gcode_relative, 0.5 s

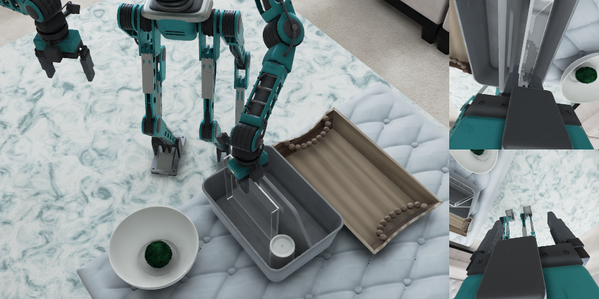R 444 -155 499, 0 0 -100, 0 -100 0, 94. L 526 300 210, -2 3 -100, 70 -71 -3, 24. Camera 1312 432 1430, -58 -14 -80, -17 98 -5

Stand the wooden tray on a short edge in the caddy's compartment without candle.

T2 G91 G1 X-0.2 Y-0.3 Z6.8 A0.0 B0.0 C0.0 S33.7
